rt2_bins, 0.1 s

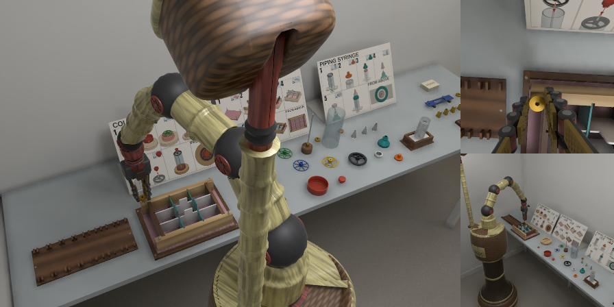R 662 -68 115, 0 0 -100, -33 -94 0, 23. Base. Camera -242 515 1317, 46 -55 -69, -77 -64 0

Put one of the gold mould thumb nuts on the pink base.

0 128 128 127 128 128 128 255 128 128 128
